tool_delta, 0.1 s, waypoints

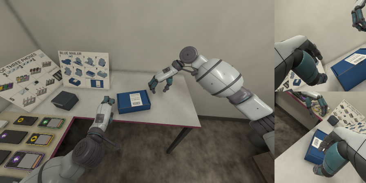R 142 477 461, -4 100 -2, -99 -5 -10, 50, tips 21 23 153, 30 93 155, 5 93 155. L -147 496 335, 2 69 72, -1 72 -69, 49, tips 21 -23 153, 30 -93 154, 6 -93 154. Base. Head -2 47. Camera 651, 0 73 69, 100 0 0

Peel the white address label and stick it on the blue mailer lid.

done
